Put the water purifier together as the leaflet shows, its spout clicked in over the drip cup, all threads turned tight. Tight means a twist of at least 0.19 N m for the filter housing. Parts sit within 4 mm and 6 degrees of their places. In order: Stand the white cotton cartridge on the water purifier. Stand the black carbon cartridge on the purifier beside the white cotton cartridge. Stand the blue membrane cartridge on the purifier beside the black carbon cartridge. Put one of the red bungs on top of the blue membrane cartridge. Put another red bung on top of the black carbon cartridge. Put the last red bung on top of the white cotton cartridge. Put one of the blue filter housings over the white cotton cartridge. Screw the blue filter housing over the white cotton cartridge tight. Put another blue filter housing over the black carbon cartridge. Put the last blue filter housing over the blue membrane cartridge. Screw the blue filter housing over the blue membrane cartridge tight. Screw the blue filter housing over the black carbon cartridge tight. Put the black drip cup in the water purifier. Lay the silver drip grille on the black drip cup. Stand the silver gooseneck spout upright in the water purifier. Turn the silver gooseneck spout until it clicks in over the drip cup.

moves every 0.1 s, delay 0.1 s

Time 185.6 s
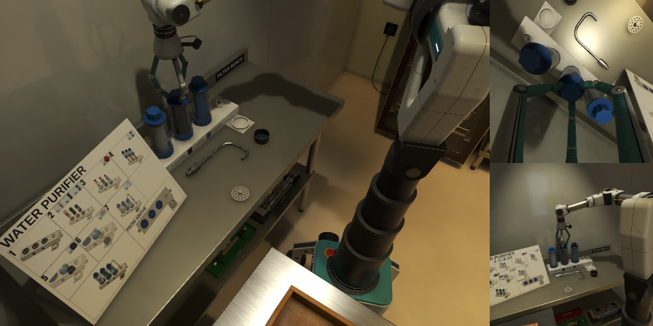C548 R445667472500600500447500415033t500476699i520513699m481513699e529575506

R502498499500571500500t500523492i472482488m528479487e499493497
R502498499500571500500
R502498499500572500500m528478487
R502498499501572500500e498495496
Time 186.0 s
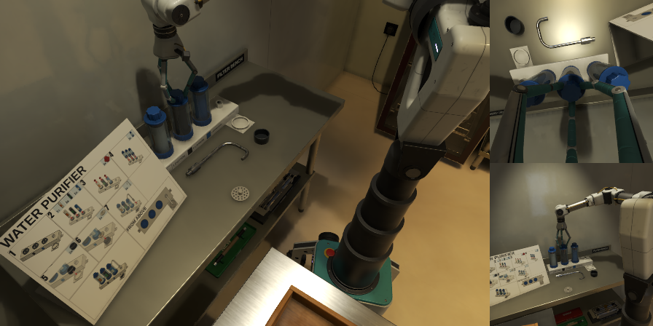C548 R445668472500600500401500485033t500477698i520513699m481513699e529573505

R502498499500572500500
R502498498500572500500e498492495
R502498498500572500500
R502498498500571500500
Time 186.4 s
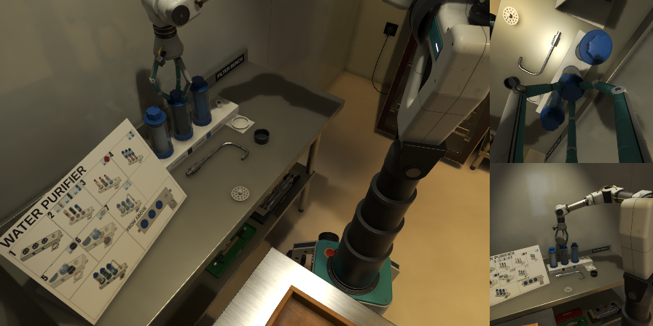C548 R445668472500600500425500567033t500477698i520512699m481512699e528571505

R502498498500571500500m526477487e498495496
R502498498500571500500
R502498498500570500500e499492495
R502498498500565500500
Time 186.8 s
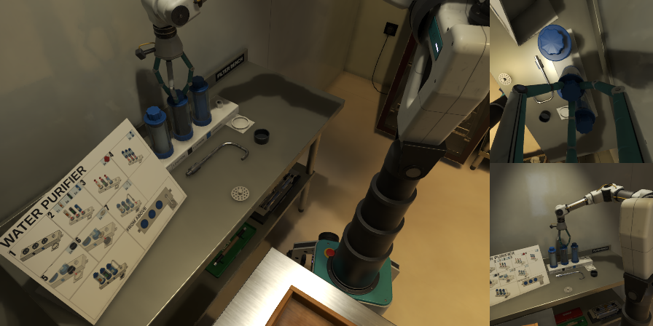C548 R445668472500600500502500600033t500476698i520512699m481512699e528568503

R502498498500555500500
R502498498500536500500
hold
R501497498
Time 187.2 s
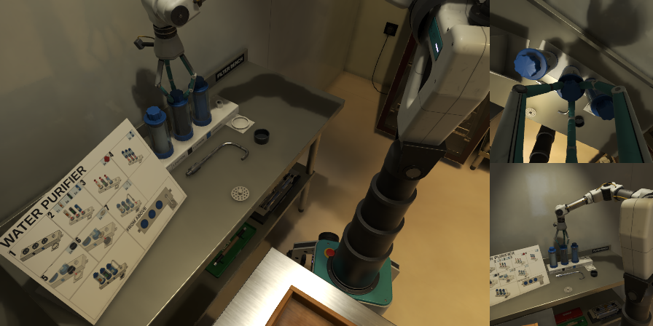C548 R445668472500600500558500581033t500476698i520512699m481512699e528566502

hold
hold
Rt500518495i478487492m520483492
R501497498500498501500t500506499i493495498m507494498
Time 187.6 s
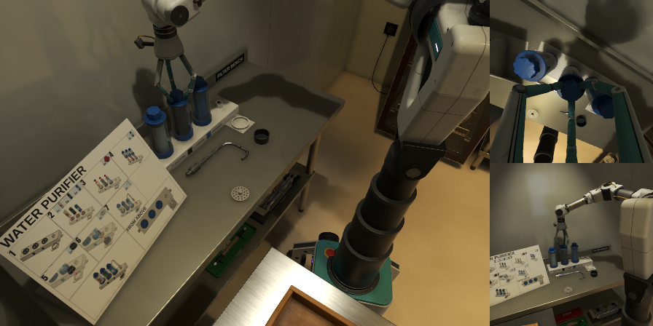C548 R445668472500600500560500580033t500476698i520512699m481512699e528566502

R501498498500483500500t500499500i501500500m499500500e500501499
R501498498500466500500t500499500i501500500m499500500
R501498498500448500500t500498500i501500500m499501500
R501498498500437500500t500498500i502500500m499501500e501510504
